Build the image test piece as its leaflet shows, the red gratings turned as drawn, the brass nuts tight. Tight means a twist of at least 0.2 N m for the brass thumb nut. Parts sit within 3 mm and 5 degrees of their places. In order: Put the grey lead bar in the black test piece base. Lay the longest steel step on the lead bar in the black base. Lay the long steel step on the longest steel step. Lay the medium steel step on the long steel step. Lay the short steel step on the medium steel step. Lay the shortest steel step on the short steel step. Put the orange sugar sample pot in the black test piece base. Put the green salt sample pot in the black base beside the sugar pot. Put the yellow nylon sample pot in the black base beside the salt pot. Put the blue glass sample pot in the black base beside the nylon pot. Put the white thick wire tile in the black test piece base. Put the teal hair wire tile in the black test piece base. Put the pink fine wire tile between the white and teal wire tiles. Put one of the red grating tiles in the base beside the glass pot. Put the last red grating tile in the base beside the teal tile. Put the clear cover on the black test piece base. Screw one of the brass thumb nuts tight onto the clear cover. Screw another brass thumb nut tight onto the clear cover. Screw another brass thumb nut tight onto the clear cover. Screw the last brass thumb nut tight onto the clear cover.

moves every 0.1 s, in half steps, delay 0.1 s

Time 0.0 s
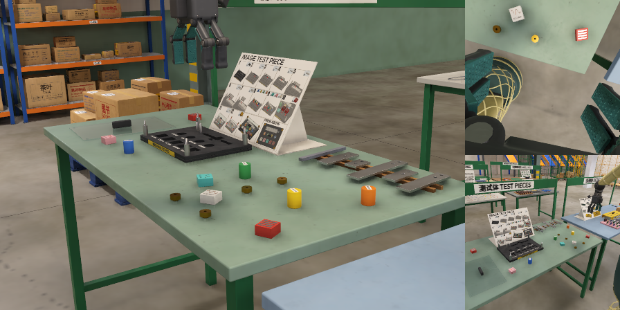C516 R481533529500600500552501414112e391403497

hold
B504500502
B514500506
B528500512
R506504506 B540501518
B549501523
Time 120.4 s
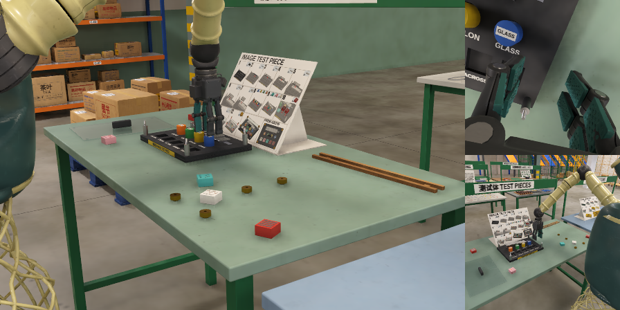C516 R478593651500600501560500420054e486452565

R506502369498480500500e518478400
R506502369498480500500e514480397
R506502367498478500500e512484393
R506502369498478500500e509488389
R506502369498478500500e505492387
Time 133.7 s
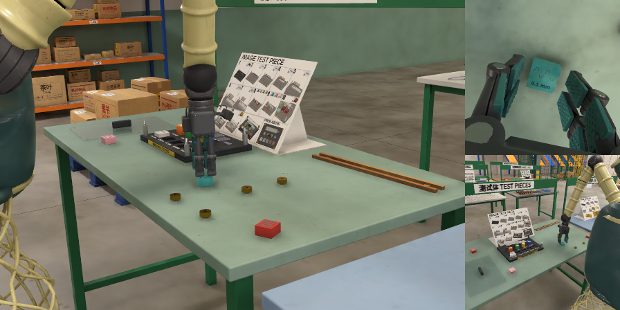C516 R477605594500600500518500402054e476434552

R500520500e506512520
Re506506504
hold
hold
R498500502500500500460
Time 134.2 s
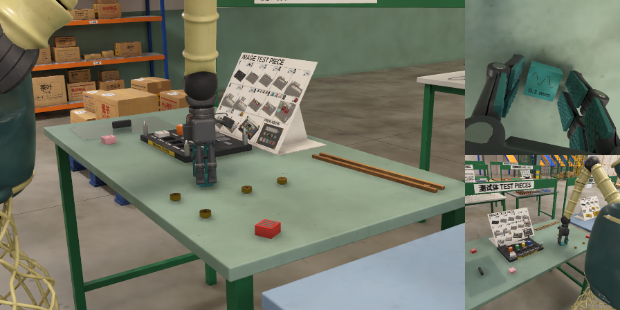C516 R477609593500600500517500402054e477437557

R500500502500500500460
R500500500500500500460
R500500500500500500463
hold
hold
R498498500
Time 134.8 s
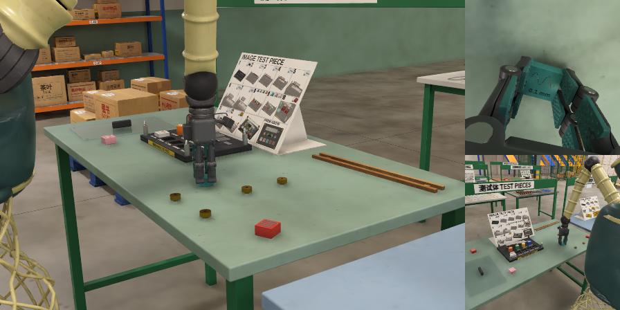C516 R477609594500600500517500402037e477437557

R500486500
R500470500
R498450500
R498442500
R500460500
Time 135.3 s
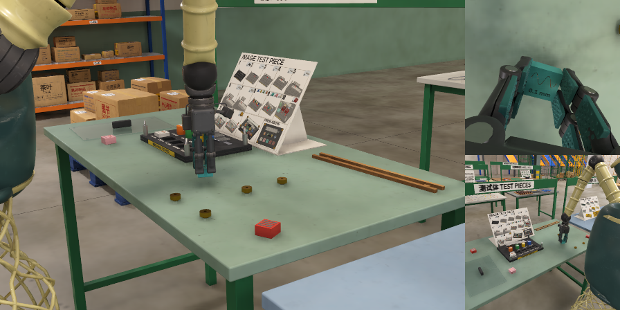C516 R477601594500600500518500402037e476433550

hold
hold
hold
hold
R498498498
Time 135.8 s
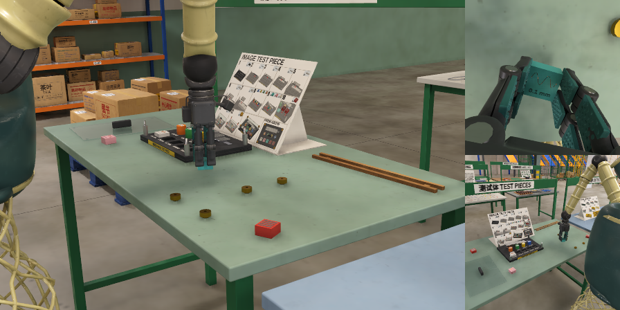C516 R477598594500600500518500402037e476431544

hold
R498498498
hold
hold
R500500500
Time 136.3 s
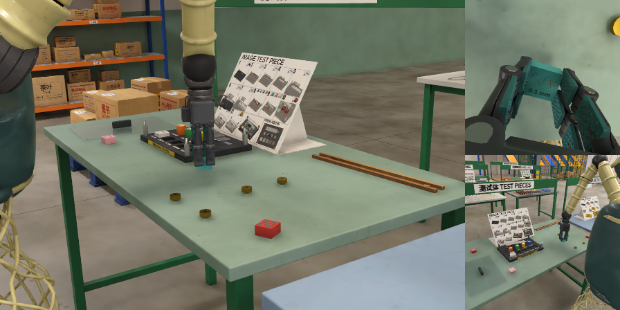C516 R477597593500600500518500402037e475431544

hold
R498492502500498500500
R497474508e500494470
R490460531500496500500e498492472
R479456570500492500500e494494502
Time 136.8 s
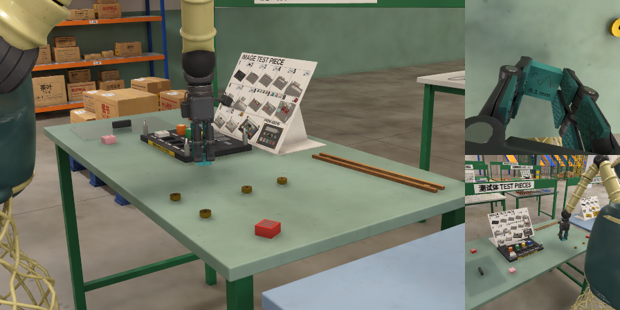C516 R477595594500600500518500402037e475430541

R470464605500490500500e493502537
R466480623500488500500e495514563
R462490627502486502500e498522576
R464492625502486502500e498526578
R464494627502484500500e496530579
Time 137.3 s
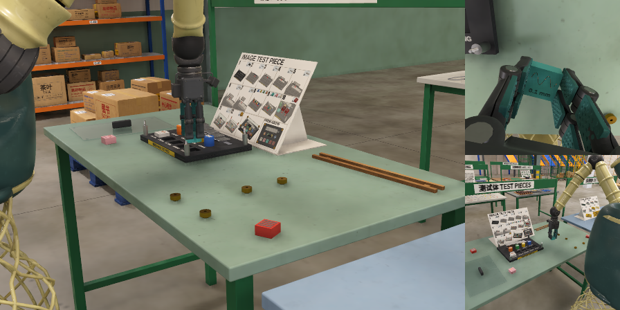C516 R468587625500600499530499404037e473431553

R462496627502484500500e494534577
R462494627502484500500e490534577
R464492625502484500500e488536577
R464496627502486500500e486540579
R464506627502486500500e482546584
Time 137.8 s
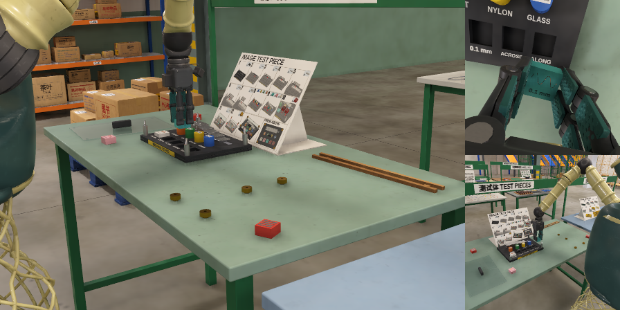C516 R458585659500600499543499410037e471441575

R467528615502488500500e483556586
R473560590502490500500e486566583
R483576562504492500500e491564569
R494566527
R500542504
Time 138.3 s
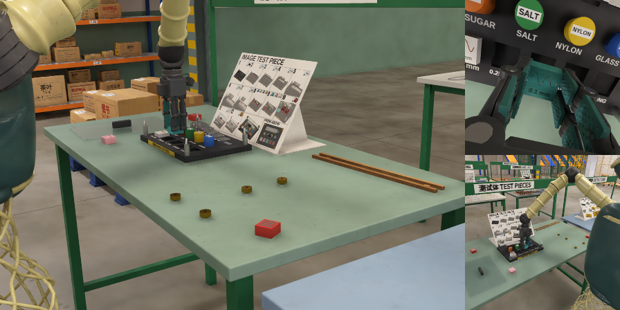C516 R451597684500600499552499414037e467457597

R500518496
hold
hold
hold
R502500500
hold
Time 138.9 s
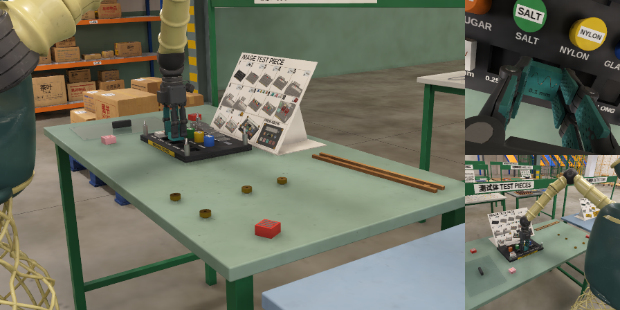C516 R451601684500600500552500415037e466460600

R502502502
hold
hold
hold
R498504500
R498508500
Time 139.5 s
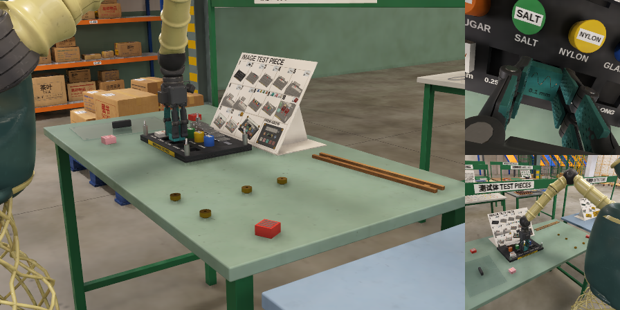C516 R451601684500600500552500414037e467460600

R498510500
R498508500
R500508500
R500508500
R500510500
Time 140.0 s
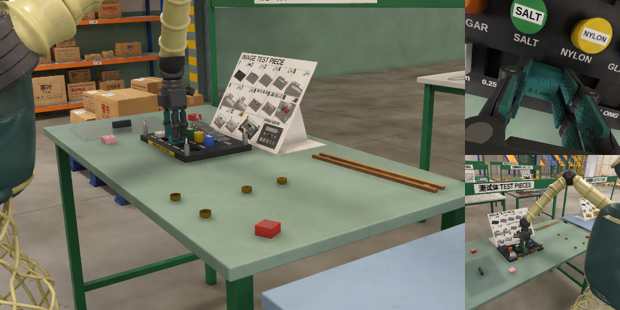C516 R451604684500600500552500415037e466461601

R500512500
R500510500
hold
hold
R500502500500500500514
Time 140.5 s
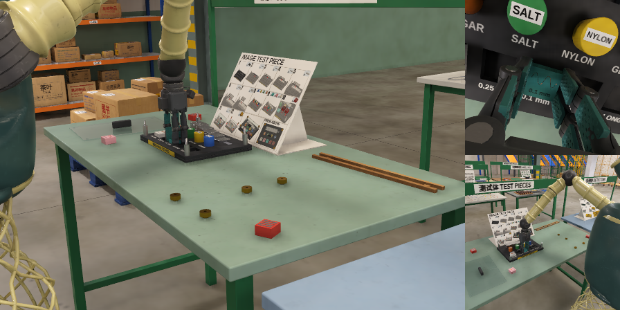C516 R451606684500600500552500415037e466463602

R500502500500500500510
hold
hold
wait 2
R498482500e507494489
R498462500e505482482
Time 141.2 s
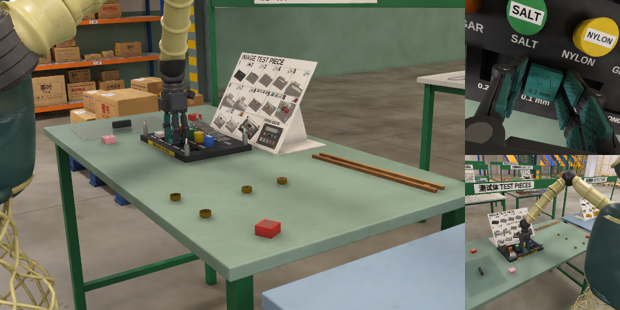C516 R451606684500600500552500415047e466463602

R500436500e500464474
R500420498e499456466
R500430500
R500454500
R500478502
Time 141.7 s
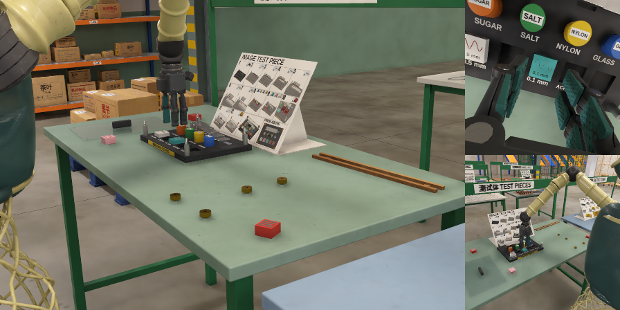C516 R451590684501600501552500415047e466454595

hold
R500500500
hold
B501500501
B500500511
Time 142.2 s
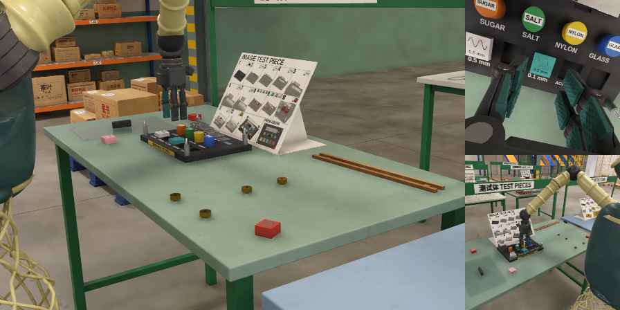C516 R451587684500600500552500415047e466452594

B499500528
R494500502 B499500543
B500500551
B500500550
B499500538
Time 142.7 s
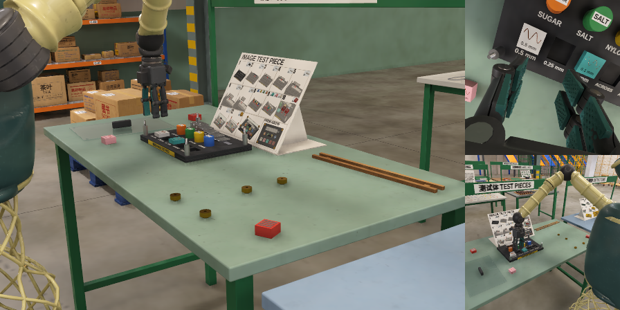C516 R431587699500600500563500422047e460453609

B499500520
hold
R504500498
hold
R500500500
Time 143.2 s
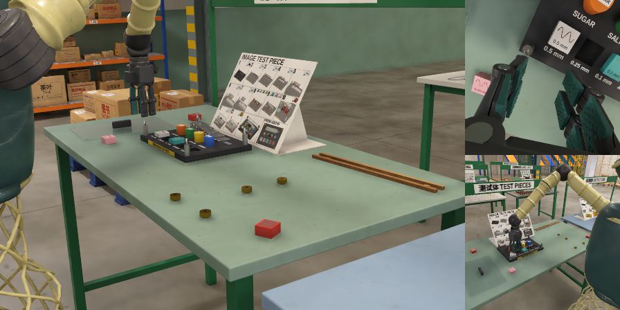C516 R423588703500600500567500426047e455452617

hold
hold
hold
hold
hold
R486502501500488500500
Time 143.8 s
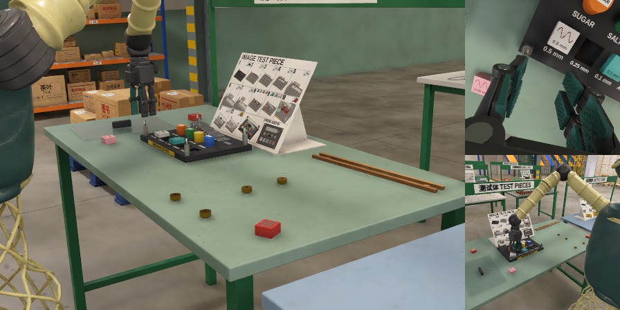C516 R423587703500600500567500426047e455452617

R470506504500470500507
R453510510500448500500
R443512511500428500500e508534519
R439514511500416500500e514544521
R443514511500412500500e512544521
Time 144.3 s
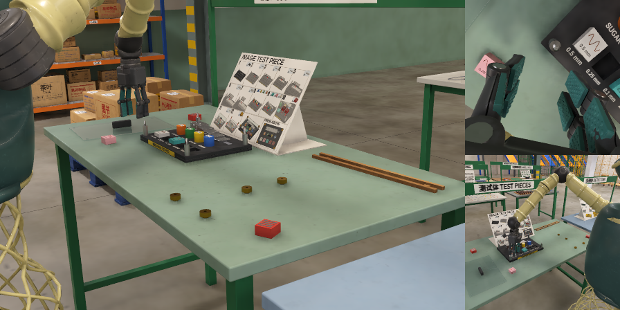C516 R414589705500600500590500456054e455457621

R442514509500410500500e508544523
R439516509500410500500e504546524
R433522511500414500500e494548531
R437528511500426500500e487546533
R456532507500456502500
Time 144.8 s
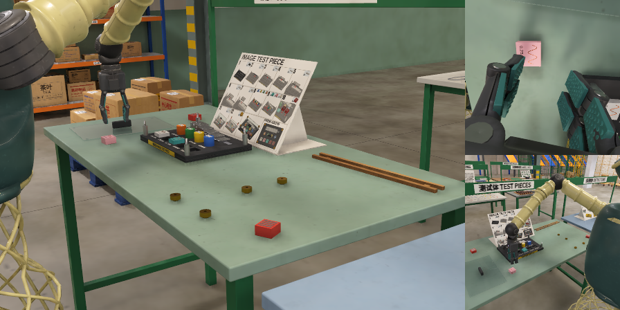C516 R397594707500600500592500539054e456470628

R480534504500484502500
R496522500
hold
hold
hold
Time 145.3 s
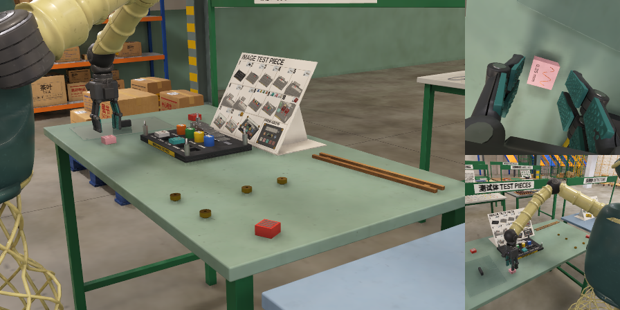C516 R391601709500600500582500557054e454476632

hold
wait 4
R500506498
R500516498
R500528500
R502534500
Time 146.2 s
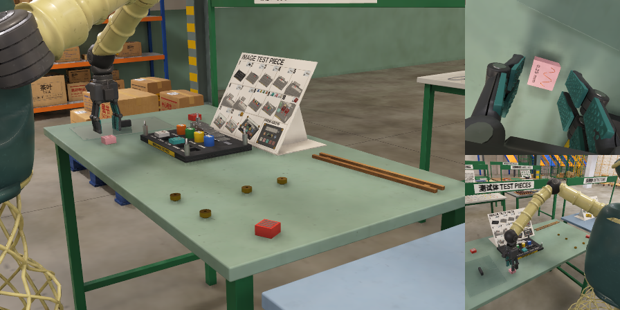C516 R391602708500600500583500556054e454477632

R502530500e499518508
R500520500e500514506
Re502508502
hold
hold
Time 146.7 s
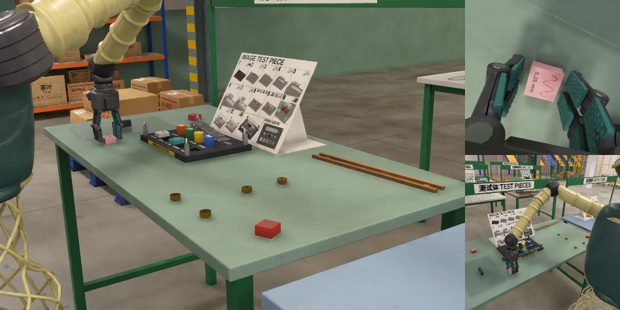C516 R392609708500600500583500556054e454481634

R500500500502500500460
R500500500500500500460
R500500500500500500460
R498500500500500500490
R500500500500500500490
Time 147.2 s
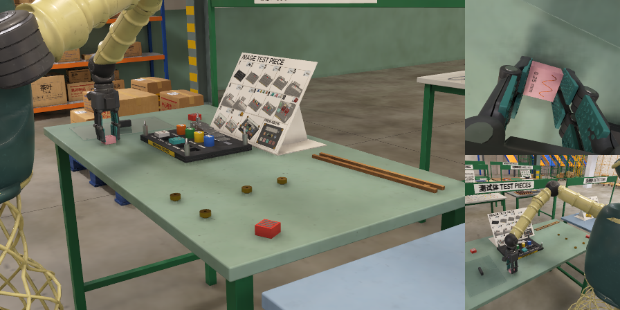C516 R392609708500600500583500556037e454481634

R500500500500500500490
R500498500
R500486500
R500470500
R500450500
R500442498e507470483
